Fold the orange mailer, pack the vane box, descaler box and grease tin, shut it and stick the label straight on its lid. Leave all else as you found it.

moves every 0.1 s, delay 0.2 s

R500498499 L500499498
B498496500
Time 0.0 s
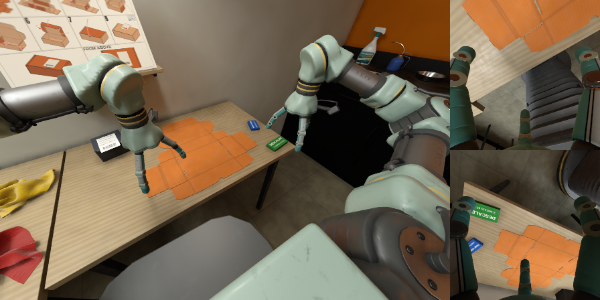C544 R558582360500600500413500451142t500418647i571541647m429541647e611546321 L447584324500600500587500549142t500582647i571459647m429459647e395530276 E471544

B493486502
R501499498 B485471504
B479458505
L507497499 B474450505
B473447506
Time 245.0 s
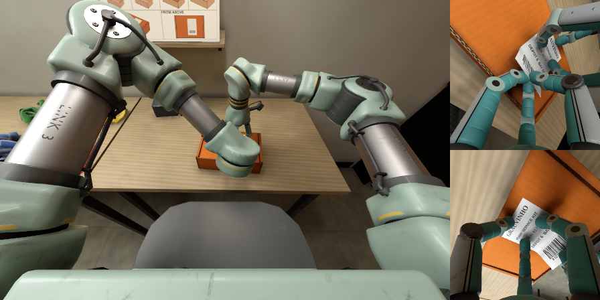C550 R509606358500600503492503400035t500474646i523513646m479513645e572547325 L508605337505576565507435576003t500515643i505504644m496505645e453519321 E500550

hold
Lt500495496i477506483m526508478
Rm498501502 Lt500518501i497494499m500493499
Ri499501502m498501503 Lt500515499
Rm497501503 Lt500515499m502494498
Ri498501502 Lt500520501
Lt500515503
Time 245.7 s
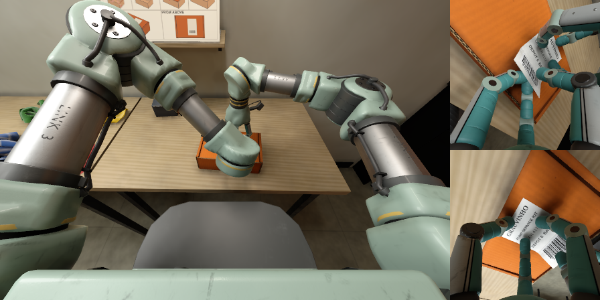C550 R509606358500600502492502400035t500474647i523513646m479513646e572547325 L508605337505576565507435576012t500530642i506499645m494499646e452519321 E500550

Lt500510504
Rm496502502
hold
Rm496502502 Lt500500501
hold
Rm495502502
Ri498502501
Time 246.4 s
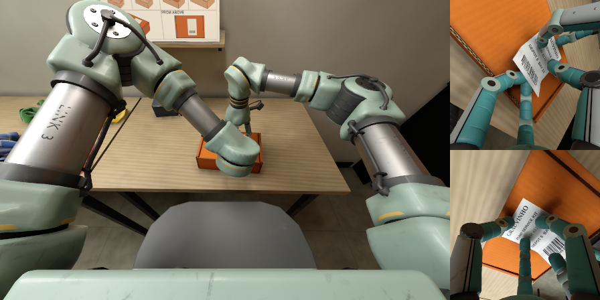C550 R509606358500600502492502400035t500474647i522513647m478513646e572547325 L508605337505576565507435576022t500545647i506498645m494499645e452519321 E500550

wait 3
Ri499501501
L499500501
hold
L498500501
hold
Rm495502503
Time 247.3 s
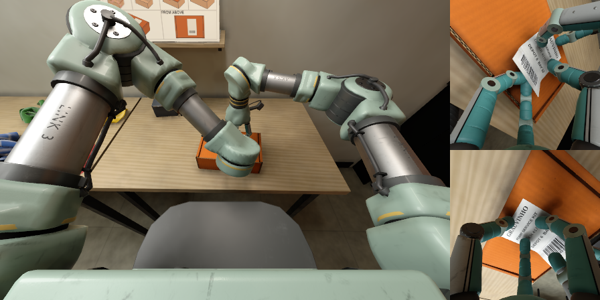C550 R509606358500600502492502400035t500474647i522513647m478513646e572547325 L508605337505576565507435576023t500545647i506498644m493498645e452519321 E500550

Ri500502501
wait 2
L498499495498501500500
Rm494502503 L497498490497501500500
L496498486496501500500
Rm493502503 L496497484495501500500
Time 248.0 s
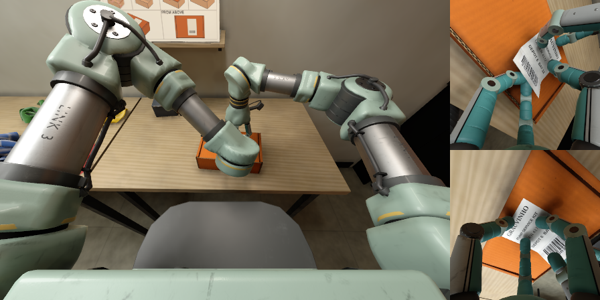C550 R509606358500600502492502400035t500474647i522513647m479513646e572547325 L507605337506577564507436576023t500545647i506498644m493498645e451519321 E500550

L495496479492501501500
Ri499501501 L495495474489500501500
L496499468490500501500
L496506464
L496518466498500500500
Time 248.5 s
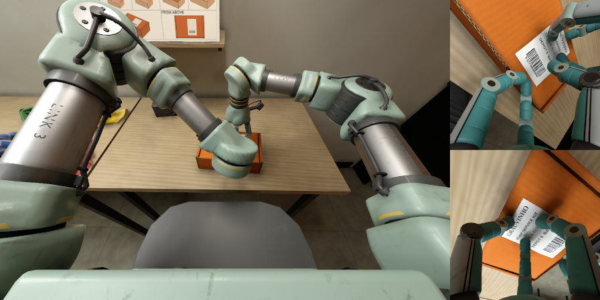C550 R509606358500600502492502400035t500474647i522513647m478513646e572547325 L506604329506582557508443582023t500545647i506498644m493498645e449519321 E500550

Rm492502503 L496528470502500500500e530518503
L497533478504500500500e533522503
L498534486505500499500e532524502
L500531497505500499500
L500526505
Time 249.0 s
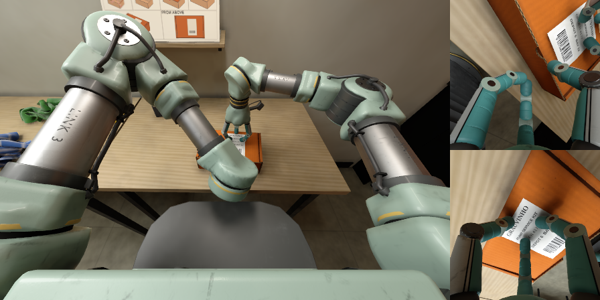C550 R509606358500600502492502400035t500474647i522513647m478513646e572547325 L505612318505583556508444582023t500545647i506498644m493498645e459525322 E500550

L500517508
Rm492502503 L500509506501500500500
hold
Lt500501500
Lt500502500
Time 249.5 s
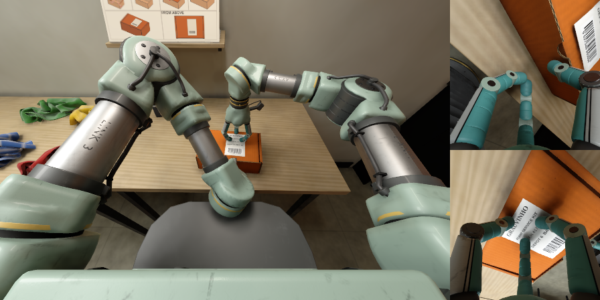C550 R509606358500600502492502400035t500474647i522513647m478513646e572547325 L505621319506581559508441580022t500544647i506498644m493498645e463530323 E500550

Rm491502503
R500510497i500502501 Lt500503499
R499510491
R498510483501501499500m491503503 L499499500t500504500
R497509476 Lt500504501
R496508470501502499500i501505501 Lt500504502
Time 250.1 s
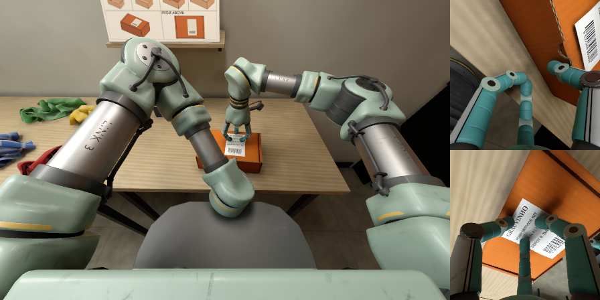C550 R509606357500600503492503400034t500474647i522511646m478511646e573547325 L505621319506580559508441580022t500544645i506498644m493498645e463531323 E500550

R496508466501501499500t500504499i502507502m491508504 Lt500504502
R496508463502501499500t500510498i503507502m492511504 Lt500505503
R496508462503500499500t500516496i504508502m493513504 Lt500509503
R496507462503500499500t500523495m494514504 Lt500515502
R496507461503499499500t500530493i505506503m495513504 Lt500524501
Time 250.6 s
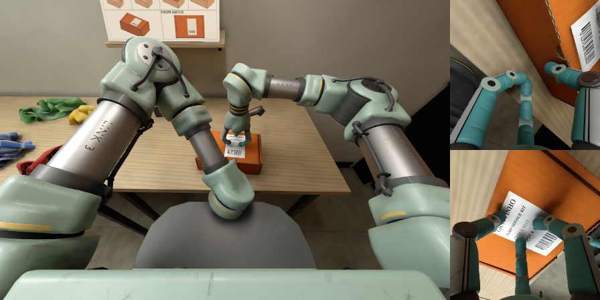C550 R508606349500600508490508401046t500456650i520512646m475507646e576548324 L505621317506580559508440580018t500537646i506498644m493498645e464530322 E500550

R496507461502499498500t500536491 Lt500534500
R497508467500499498500t500543489i504504502m496511503 Lt500537501
R498506473t500551486i504502501m498508501 L500500507t500538501
R499495479t500557483i501499500m500505500 L500497501t500538501
R499480493t500522492i499497499m501503500 L498495492t500534496
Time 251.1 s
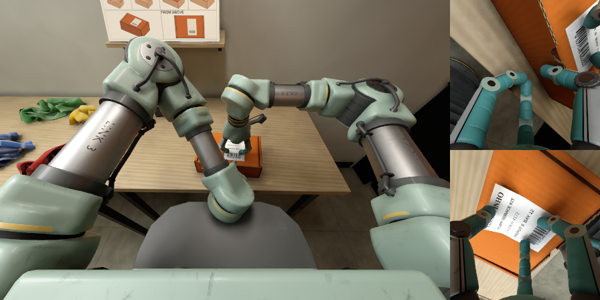C550 R507605342500598519490519402063t500445650i524517648m472519650e576547324 L505621316506580559509441580016t500534644i506498644m493498645e465530322 E500550

R500476499t500488506m501501500 L498494488t500512498
Rt500479510i499499499m503495498 Lt500504498
R500490498500500500500t500484507m504494498 Lt500499500
Rt500492503i499499500
Rm502497499 Lt500501500
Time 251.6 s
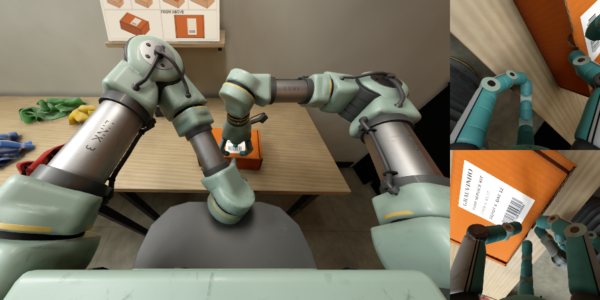C550 R507600337501599514491514401035t500479645i523513647m475517648e576543324 L505619315506580559508441580041t500572644i506498644m493498645e465529321 E500550

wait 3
L500499498
R499499499
hold
L500499498
hold
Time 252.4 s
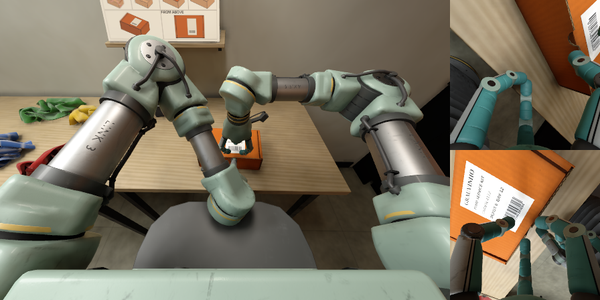C550 R507600337501599514490514401035t500475647i522513647m478513646e576543324 L505619314506581559508441580041t500573644i506498644m493498645e466530321 E500550

hold
R510486500t500491500i507504500m493504500 L494483494t500470503i527483503m474483502
R522474501500501500500t500483500i514508500m486508500 L487469490499500500500t500478503i534479503m464477502
R536467500499506502500t500476500i521512500m479512500 L479459493495496498500t500492501i543474501m457474501
R545470498497511504500t500477500i521512500m479512500 L473455499490492495500t500511499i532481499m468481499
R551476497495517507500 L468442507486488493500e408466494
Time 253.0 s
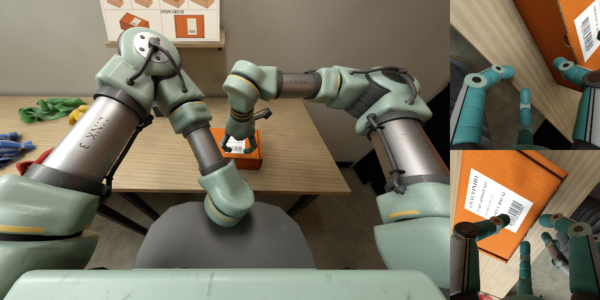C550 R512595338501599514489514402063t500459647i534519647m466520647e581540322 L502613312506581558507442581074t500552647i535480648m464479648e462524321 E500550

R554480497494520508500 L465431511483486492500t500506500
R555481496493521508500 L464445512482485492500
R555481495493521508500 L464470512482485491500
R555482495493521508500 L464487512481485491500
R556482496493522509500 L464489514482485491500
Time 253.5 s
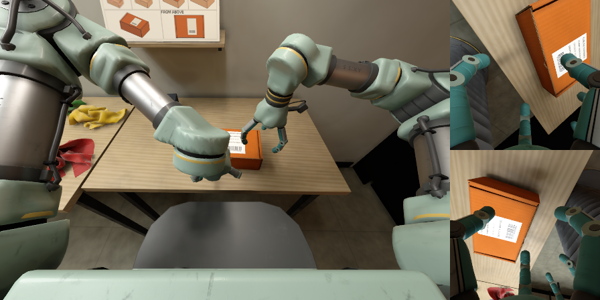C550 R533587337493600507465504407095t500444647i548528647m452528646e602540312 L490593316505591541487460591111t500564647i554468647m445468647e427514317 E500550

R556482496493522509500 L461484516482484492500
R553483495494521508500 L457480517484483493500
R539487496496515506500 L453479519484481494500
R522492497 L451479520485480495500
L449480521485480495500
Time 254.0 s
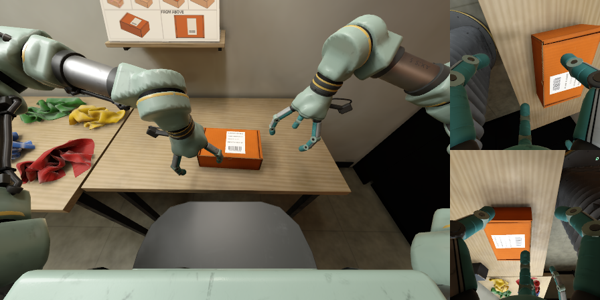C550 R553580335483599502441491420095t500444647i548528647m452528646e619541297 L475588321509597521464484592111t500564647i555468647m445468647e400520309 E500550

L449481522486480495500
L448482522486480495500
L451483520486481495500
L464487514490486496500e482501483
L479491508
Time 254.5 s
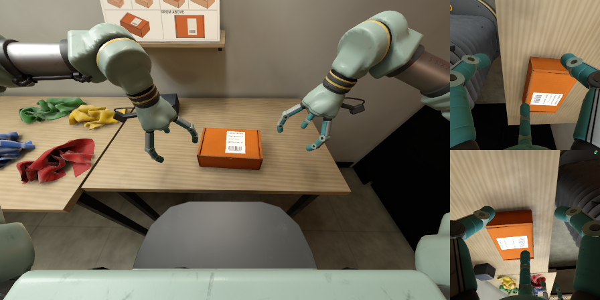C550 R555580335482598501439490422095t500444647i548528647m452528646e621541296 L456581329512599504441504580111t500564647i555468647m445468647e384523298 E500550

hold
hold
L500499499500499501500
hold
hold
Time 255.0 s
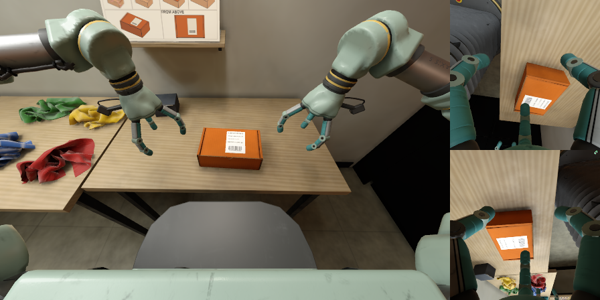C550 R555580335482598501439490422095t500444647i548528647m452528646e621541296 L450579332514599500435510576111t500564647i555468647m445468647e381522295 E500550

L500499499500500500500
hold
hold
hold
hold
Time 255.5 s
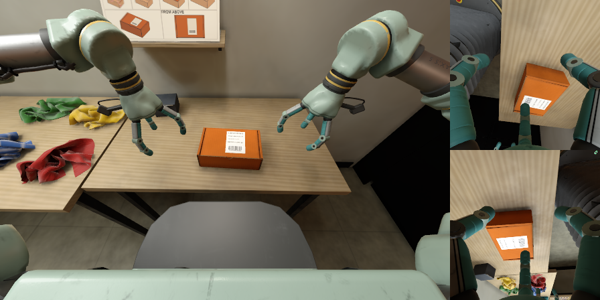C550 R555580335482598501439490422095t500444647i548528647m452528646e621541296 L450579332514599500435509575111t500564647i555468647m445468647e382522295 E500550

hold
hold
hold
hold
hold
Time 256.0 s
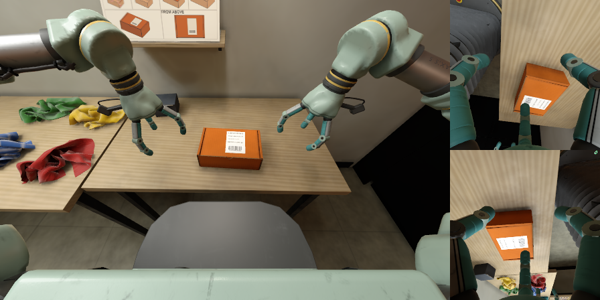C550 R555580335482598501439490422095t500444647i548528647m452528646e621541296 L450579332514599500435510575111t500564647i555468647m445468647e382522295 E500550

done
